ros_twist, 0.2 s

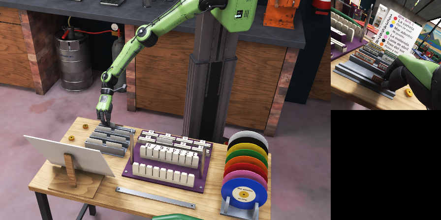R 177 -677 819, 25 0 -97, 82 -53 22, 0, tips 15 38 125, 25 52 126, 6 52 126, -10 40 66. Base. Camera 1568 -836 1956, -76 25 -60, 28 96 4

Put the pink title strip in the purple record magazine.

twist: {linear: {x: -0.001, y: 0.000, z: 0.006}, angular: {x: 0.00, y: 0.00, z: 0.00}}
gripper: {position: 0.000}
thumb: {thumb_x: 0.009, thumb_y: 0.054, thumb_z: -0.025}
index: {index_x: -0.005, index_y: -0.020, index_z: -0.008}
middle: {middle_x: -0.004, middle_y: -0.012, middle_z: -0.016}
ring: {ring_x: 0.000, ring_y: 0.000, ring_z: -0.016}
cmd_vel: {linear: {x: 0.000, y: 0.000}, angular: {z: 0.00}}
